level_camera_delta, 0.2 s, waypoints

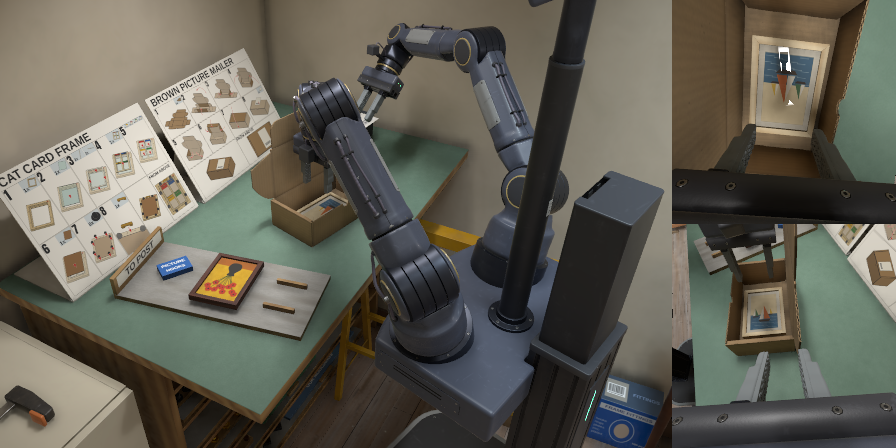R 71 725 1505, -48 71 -51, -73 0 69, 30. L -46 808 1299, 0 100 0, 75 0 -66, 59. Base. Camera 1803, 0 58 81, 100 0 0

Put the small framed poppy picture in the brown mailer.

R500500500500500500500 L465496461500495500500 B500500500
